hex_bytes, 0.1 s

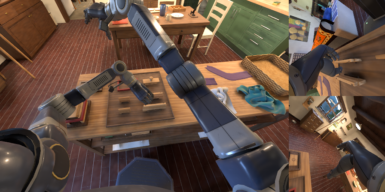R -214 219 553, -33 84 44, -81 -49 31, 96, tips 15 -12 123, 21 106 124, 4 106 125, -13 107 122, -28 104 102. L 6 533 372, 39 89 24, -57 2 82, 31, tips 15 -23 124, 21 -70 125, 4 -70 126, -12 -70 122, -27 -73 109. Base. Camera 672, 0 80 60, 100 0 0

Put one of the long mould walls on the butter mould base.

8008008008008008000008008008008008008008008008008008008008008008007B77CA86C89F7D5900AC4800800800800800800800800800800800800800800800800800800
